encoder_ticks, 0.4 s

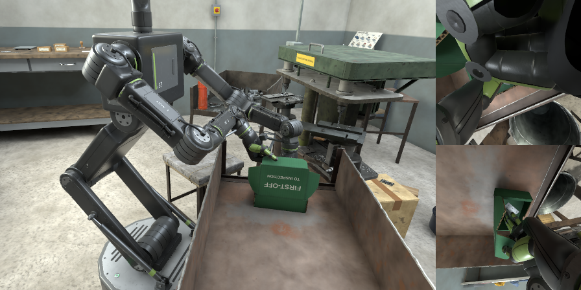R joints 53 2 -89 92 7 -90 -66, 484 59 788, 95 -25 -17, -7 35 -94, 0, tips 14 37 124, 17 49 125, 6 45 62, -10 43 56, -22 42 51. L joints 45 18 -51 63 45 -82 -40, 508 169 659, -15 51 -85, -28 80 53, 30, tips 55 -104 75, 26 -143 97, 4 -153 101, -17 -145 98, -40 -123 85. Torso joints 364. Base. Camera 598 -857 1253, -31 86 -41, 94 34 2
2647,2068,1036,3100,2124,1022,1300,0,14,37,124,17,49,125,6,45,62,-10,43,56,-22,42,51,2556,2248,1469,2770,2562,1116,1591,30,55,-104,75,26,-143,97,4,-153,101,-17,-145,98,-40,-123,85,364,0,0,2048

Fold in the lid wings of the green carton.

2648,2066,1035,3099,2123,1022,1299,19,14,20,124,15,69,124,6,44,67,-10,41,60,-22,40,54,2562,2237,1458,2748,2550,1107,1596,27,55,-104,75,26,-143,97,3,-147,108,-17,-145,97,-40,-123,85,364,0,0,2048
